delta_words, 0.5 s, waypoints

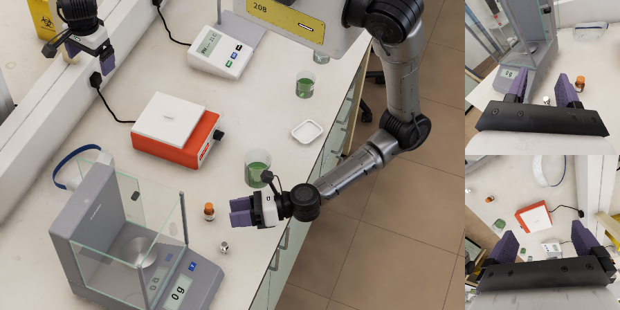R -341 1201 1215, 0 100 0, -83 0 56, 94. L 1 1475 957, -99 15 -7, 0 43 90, 50. Base. Camera 2527, 0 79 61, 100 0 0

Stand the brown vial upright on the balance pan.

R right 0 L left 33 down 16 away 77 tipaway 24 ccw 11 tipright 22 B500500500
